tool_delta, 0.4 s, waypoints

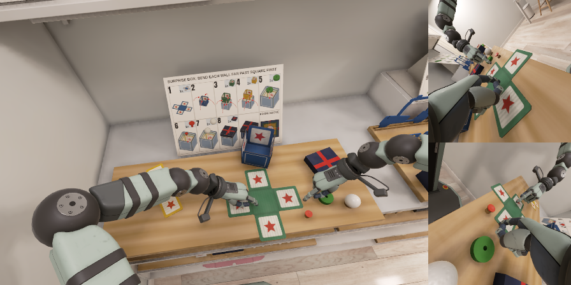R 309 673 299, 7 100 1, -99 7 -11, 0, tips 28 65 80, 24 92 102, 4 34 54, -8 31 50. L 48 680 272, 13 99 1, -98 13 -11, 0, tips 27 -65 79, 24 -92 102, 5 -34 54, -9 -32 49. Base. Camera 715, -4 79 61, 100 5 0

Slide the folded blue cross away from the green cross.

R500500500i500500500r500500500 L500498485t501499500i500500500m500500500r500500500
